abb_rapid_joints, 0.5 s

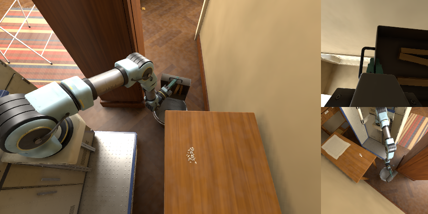R joints 41 103 -5 78 1 -96 97, 643 -587 552, 76 -65 10, 11 -3 -99, 3. Torso joints 590. Camera 38 -471 1379, 43 -1 -90, 2 -100 2
MoveAbsJ [40.9,102.5,-4.7,77.8,1.1,-96.3,97.1], vmax, fine, tool0;
g_MoveTo 2.9;
Set_torso [589.5];

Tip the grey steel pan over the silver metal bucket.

MoveAbsJ [42.9,106.3,-4.2,75.5,0.0,-103.8,99.8], vmax, fine, tool0;
g_MoveTo 0.0;
